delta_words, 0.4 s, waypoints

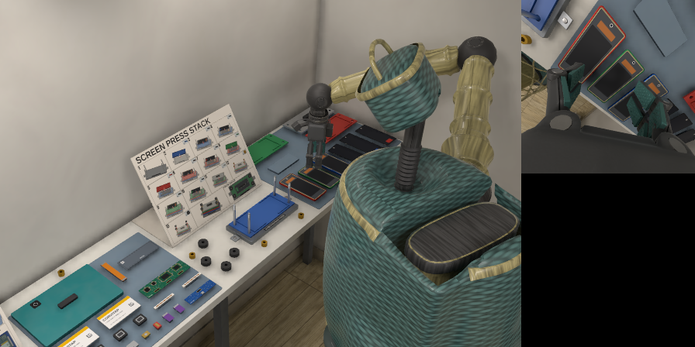R 196 1201 1727, 0 100 -1, 21 1 98, 83. Base. Camera 1306, 1 59 81, 100 -1 0

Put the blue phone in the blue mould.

R right 74 down 31 away 80 cw 26 B500500500
